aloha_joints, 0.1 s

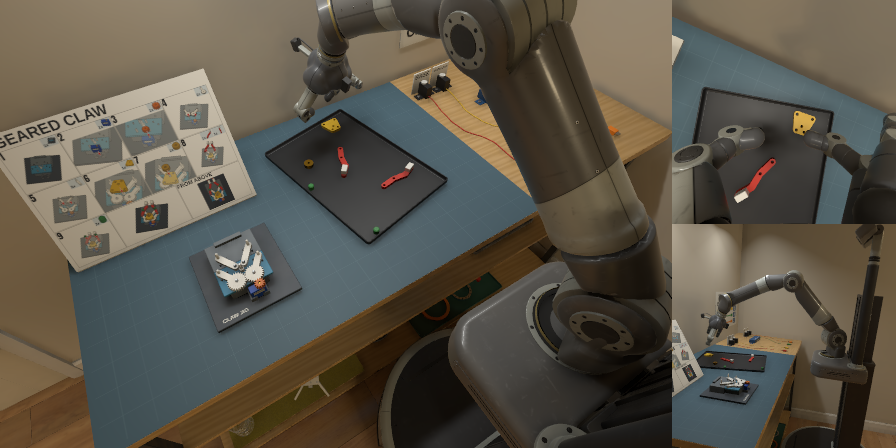R joints -21 37 -23 82 8 49 49, 783 71 906, 38 4 -93, 33 -94 10, 47, tips 0 -36 158, 30 124 157, 0 34 161, -30 124 157. Torso joints 626. Base. Camera 53 415 1474, 53 -27 -80, -50 -87 -4
[-0.371, 0.644, -0.407, 1.433, 0.139, 0.862, 0.848, 0.31, 0.000, -0.036, 0.158, 0.030, 0.124, 0.157, 0.000, 0.034, 0.161, -0.030, 0.124, 0.157, 0.626, 0.000, 0.000, 0.000]

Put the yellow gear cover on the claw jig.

[-0.298, 0.791, -0.419, 1.186, 0.048, 1.139, 0.787, 0.32, 0.000, -0.036, 0.158, 0.030, 0.124, 0.157, 0.000, 0.035, 0.160, -0.030, 0.124, 0.157, 0.626, 0.000, 0.000, 0.000]
